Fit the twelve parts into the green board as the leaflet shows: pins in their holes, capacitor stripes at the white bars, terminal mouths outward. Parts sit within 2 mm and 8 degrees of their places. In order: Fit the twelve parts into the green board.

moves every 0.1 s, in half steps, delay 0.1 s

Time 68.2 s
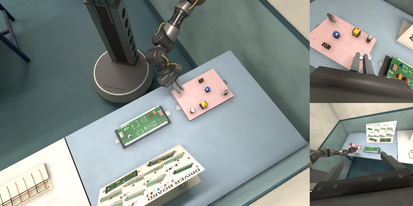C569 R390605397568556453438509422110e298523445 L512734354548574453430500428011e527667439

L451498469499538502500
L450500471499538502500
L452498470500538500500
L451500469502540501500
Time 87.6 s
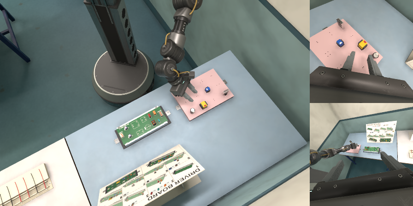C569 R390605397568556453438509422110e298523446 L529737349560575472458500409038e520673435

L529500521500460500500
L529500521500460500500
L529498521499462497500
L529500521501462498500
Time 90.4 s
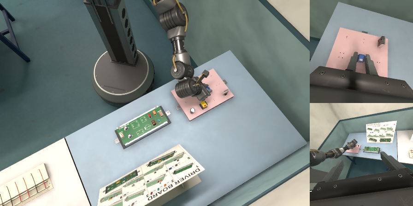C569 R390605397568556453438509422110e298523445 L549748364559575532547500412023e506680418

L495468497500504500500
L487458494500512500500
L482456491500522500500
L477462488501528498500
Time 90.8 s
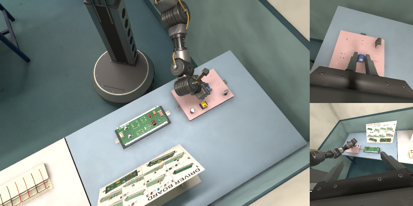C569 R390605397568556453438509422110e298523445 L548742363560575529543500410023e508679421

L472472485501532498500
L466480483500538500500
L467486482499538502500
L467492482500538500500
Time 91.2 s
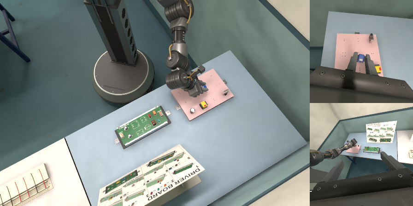C569 R390605397568556453438509422110e298523445 L542735360565574514521500402023e513678428

L467496482500538500500
L464500482500538500500
L464500482500538500500
L466500483500538500500
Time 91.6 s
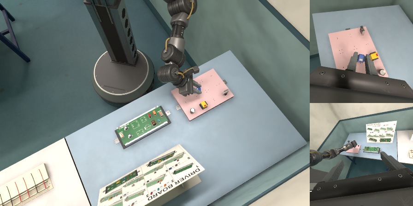C569 R390605397568556453438509422110e298523445 L534734356567574495493500400023e516676432

L466500483499540502500
L467500482499538502500
L464500482500538500500e515486510
L464500482500538500500e516486508
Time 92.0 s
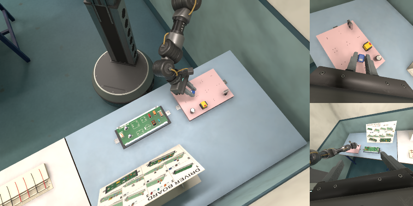C569 R390605397568556453438509422110e298523445 L527734352563574477465500406023e520673435

L466500483500538500500e520480505
L467498482500538500500e523478500
L464500482499538502500
L463500484500540500500
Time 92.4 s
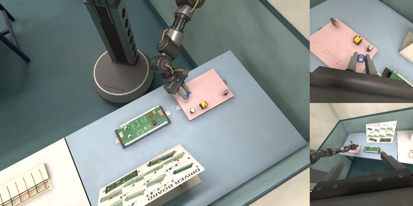C569 R390605397568556453438509422110e298523445 L520734348554574461441500419023e524669435

L463500484502540501500
L464500482502538501500
L464500482499538502500
L464498482499538502500
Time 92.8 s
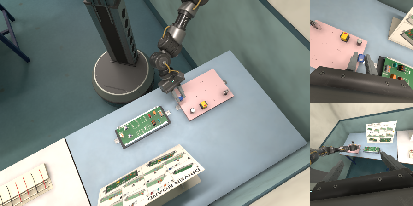C569 R390605397568556453438509422110e298523446 L512734345541575447420501439023e529664434

L463498484500538500500
L463500484500538500500
L463500484500538500500
L463500484500538500500
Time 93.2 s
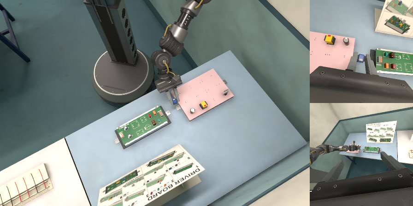C569 R390605397568556453438509422110e298523446 L504734341525574438407500464023e532659432

L463498484499538502500
L463500484499538502500
L465498485500540500500
L465500485502538501500
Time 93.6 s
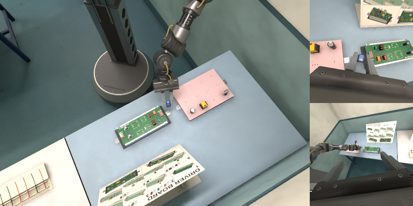C569 R390605397568556453438509422110e298523446 L496734337506574433400500491023e534656429

L462500486502538501500
L464500487500538500500
L465498485500538500500
L463498484500540500500
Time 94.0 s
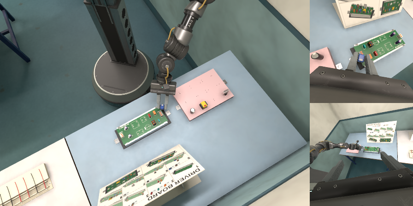C569 R390605397568556453438509422110e298523446 L489734334488575434402500519023e534654425

L462498486500540500500
L464500487500538500500
L464500487502538501500
L464500487502538501500
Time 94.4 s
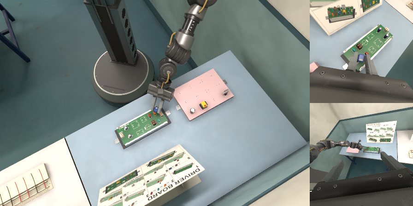C569 R390605397568556453438509422110e298523446 L481734331470574440411501546023e533653419

L464500487500538500500
L464500487500538500500
L465502488500538500500
L466502486500536500500
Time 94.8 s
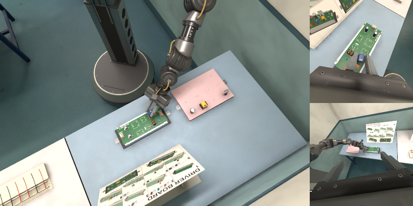C569 R390605397568556453438509422110e298523446 L473734328454575451427500569023e529654412

L468504487500532500500
L473504490500528500500
L479510492500522500500
L487518494500516500500
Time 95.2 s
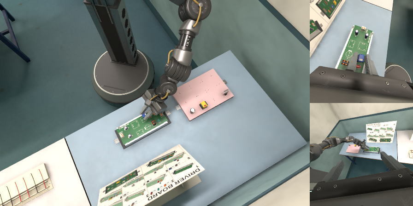C569 R390605397568556453438509422110e298523446 L467735325444574464446500584023e523655403

L492524497500508500500
L497524501
L500516500500500500500
hold
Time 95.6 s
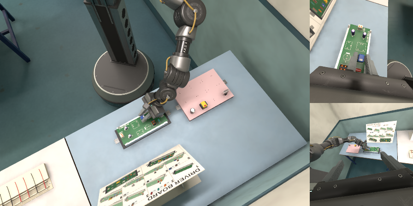C569 R390605397568556453438509422110e298523446 L465740324441574468452500588023e519657399

hold
hold
L500504500
L500506500
L500506500
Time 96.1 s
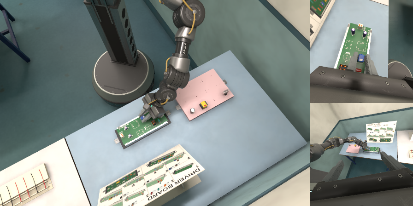C569 R390605397568556453438509422110e298523446 L465741324441574468452500588023e518657399

L500506500
L500506500
L500504500
L500504500
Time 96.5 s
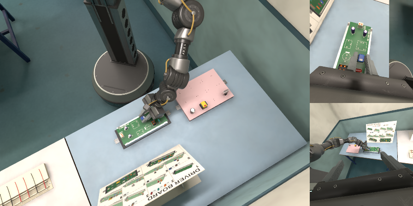C569 R390605397568556453438509422110e298523446 L465742324441574468452500588023e518658399

L499504502
hold
hold
L500500500
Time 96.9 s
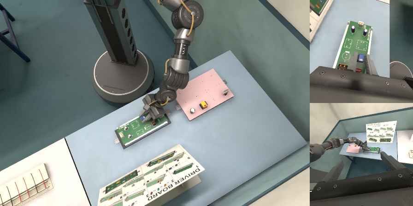C569 R390605397568556453438509422110e298523446 L465743324441574468452500588023e517658399

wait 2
L500502500
L500502500500500500510
L498502499500500500506
hold
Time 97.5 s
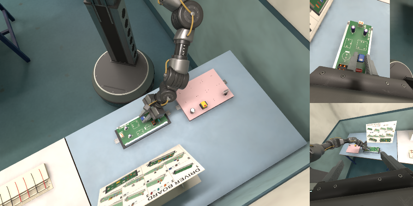C569 R390605397568556453438509422110e298523446 L465744324441574468452500588025e517659399

hold
hold
hold
L502496501
L503478502500498500500
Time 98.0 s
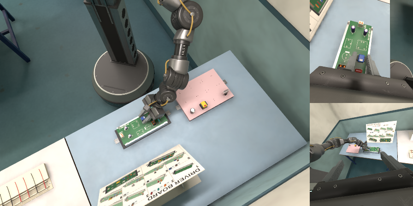C569 R390605397568556453438509422110e298523446 L465744324441574468452500588029e517659399

L511460502500494500500
L527464503500480500500
L543480506500468500507
L552492507500462500500e533500553
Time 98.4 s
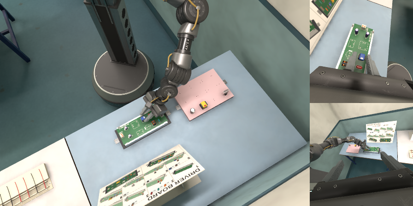C569 R390605397568556453438509422110e298523446 L468738325445575463444500583029e522656402

L555496506499462502500
L552500507499462502500
L552500507500460500500
L552500507500460500500
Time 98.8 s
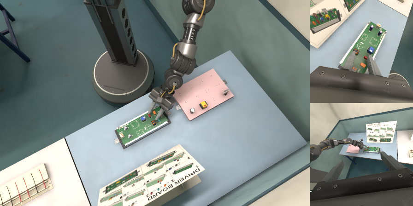C569 R390605397568556453438509422110e298523445 L480737326457574449423500564036e528655412

L552500507498460499500
L553500505498460499500
L553500505499462502500
L555500506499462502500
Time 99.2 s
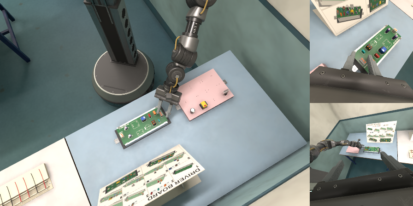C569 R390605397568556453438509422110e298523445 L491737327474574438408500539036e532654420

L555500506498460499500
L554500508498460499500
L551500508500462500500
L554500508500460500500
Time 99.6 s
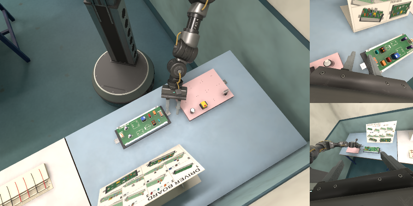C569 R390605397568556453438509422110e298523445 L503737329492574433401500511036e534654425

L554500508500460500500
L554500508498460499500
L552502507499462497500
L550504507501462498500
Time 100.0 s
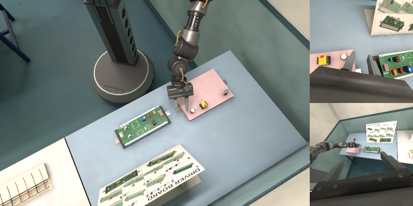C569 R390605397568556453438509422110e298523445 L514737331512573433402500482036e534655428

L550506507500464500500
L544510509500468500500
L538514507498472499500
L524524503499482497500
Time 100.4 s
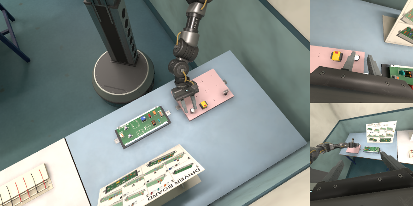C569 R390605397568556453438509422110e298523445 L524739332528573438409500458036e532658429

L511534502501492498500
L503532499500496500500
L502522501
L499512502
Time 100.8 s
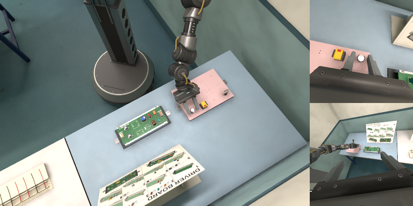C569 R390605397568556453438509422110e298523446 L527745332533573440412500452036e529663429

L500504500
hold
hold
L500498500500500500464
hold
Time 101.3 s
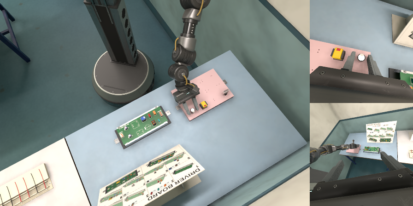C569 R390605397568556453438509422110e298523445 L527746333532573440412500452036e528664428

hold
hold
L500498500
L500488500
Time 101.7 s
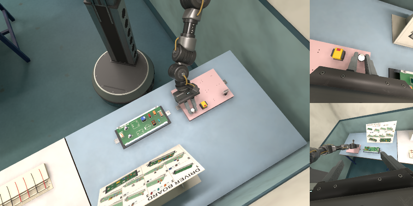C569 R390605397568556453438509422110e298523445 L527746333532573440412500452020e528664428

L497474501500502500500e510490506
L489460498500508500500
L478454493500516500500
L469456490500526500500
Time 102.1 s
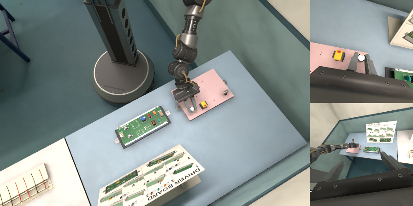C569 R390605397568556453438509422110e298523445 L525740332530573439410500456020e530661430

L459464486500532500500
L456476484500536500500
L452484482500538500500
L451494484502538501500
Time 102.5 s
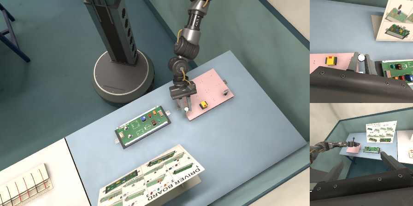C569 R390605397568556453438509422110e298523445 L517733329515573433402500478020e534654428

L451496484502538501500
L450498485500538500500
L452500486499538502500
L452500486499538502500
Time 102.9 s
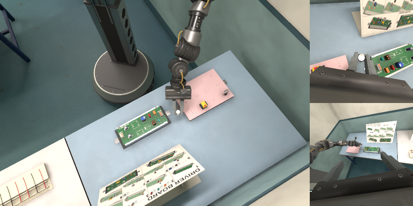C569 R390605397568556453438509422110e298523445 L507732326497573432400501506020e535652425

L451498484500538500500
L452500486500538500500
L452500486502538501500
L452500486502538501500
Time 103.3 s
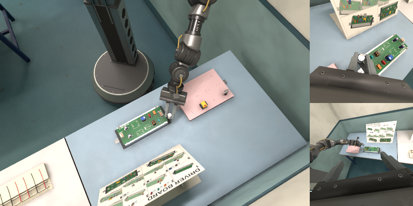C569 R390605397568556453438509422110e298523445 L496733323477573436406500533020e533652420

L452498486500538500500
L452498486500538500500
L452498486500538500500
L452500486500538500500
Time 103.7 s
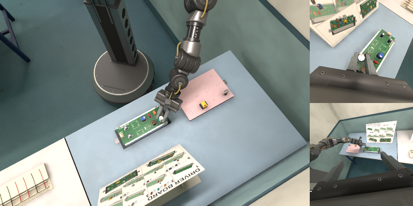C569 R390605397568556453438509422110e298523445 L486732319460573444419500558020e530653413

L452502486500538500500
L455502486500536500500
L458502488500534500500
L461506490502530501500
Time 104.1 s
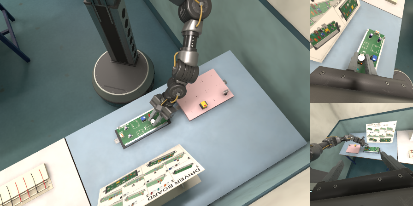C569 R390605397568556453438509422110e298523446 L476733316447573457437500578020e524653403

L469508493501524498500
L477514495501518498500
L486522496500512500500
L494526499
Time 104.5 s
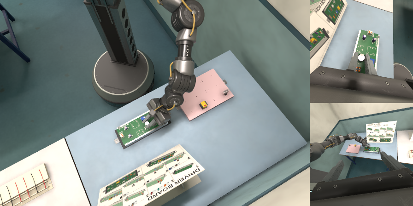C569 R390605397568556453438509422110e298523446 L470735315441573467451500587020e517654394

L498522499
L500512500
hold
hold
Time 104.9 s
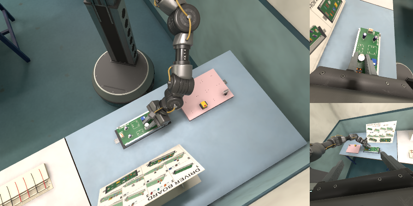C569 R390605397568556453438509422110e298523445 L470739315440573467452500588020e513656391

L499504502
L500506500
L500508500
L500506500
L499506502
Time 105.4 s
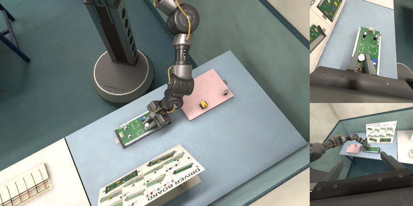C569 R390605397568556453438509422110e298523445 L470740315440573467452500588020e512656391

L500504500
L500504500
L500504500
hold
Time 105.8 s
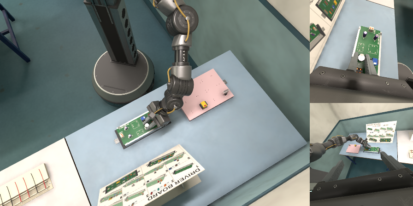C569 R390605397568556453438509422110e298523445 L470741315440573467452500588020e512656391

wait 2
L499502502
L499504502500500500510
L499504502500500500506
hold
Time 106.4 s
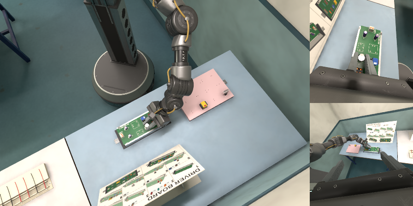C569 R390604397568556453438509422110e298523445 L470742315440573467452500588020e511657391

hold
L501496498
L502476501
L507456504500496500500
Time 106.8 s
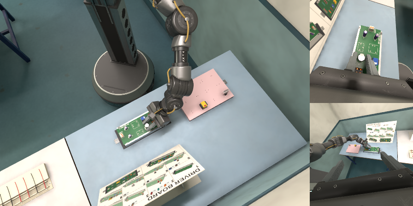C569 R390605397568556453438509422110e298523445 L470742315440573467452500588026e511657391

L522462509500482500500
L535480512500468500504e547504560
L542490516500462500500e544508565
L544492516500462500500
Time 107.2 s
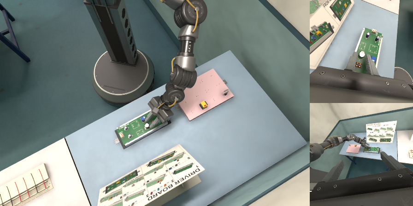C569 R390605397568556453438509422110e298523445 L475735317446573458439500579030e520655399

L543496515499462502500
L542500516499460502500
L543500518500460500500
L544498516500462500500
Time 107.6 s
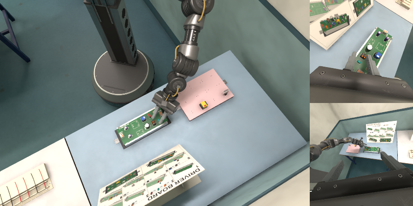C569 R390605397568556453438509422110e298523445 L484735320460573445419500558030e528655411

L544500516498462499500
L543502518498460499500
L543500518500460500500
L543500518500462500500
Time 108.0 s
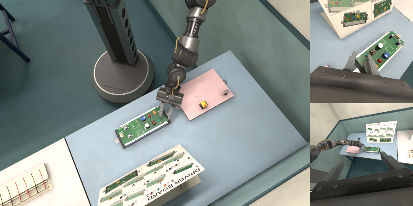C569 R390605397568556453438509422110e298523445 L494735324478573436406500533030e532655419

L543500518500462500500
L543500518500460500500
L543500518500460500500
L543500518500460500500e497514524
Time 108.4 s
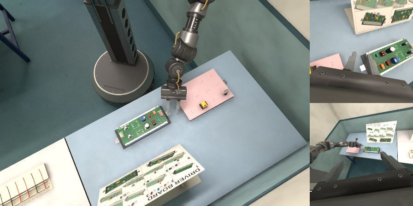C569 R390605397568556453438509422110e298523445 L503734328496573432400500505030e533655425

L543502518500462500500
L545502519501462498500
L545498519499460497500
L542500519498460499500
